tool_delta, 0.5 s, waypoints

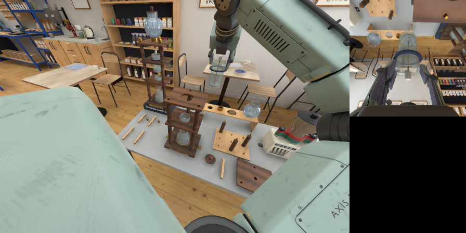R 186 149 510, 24 77 60, -93 0 37, 55. Base. Head 48 42. Camera 615, 0 67 75, 100 0 0

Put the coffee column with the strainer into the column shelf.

R586596419463501455492 B500500500 E499500
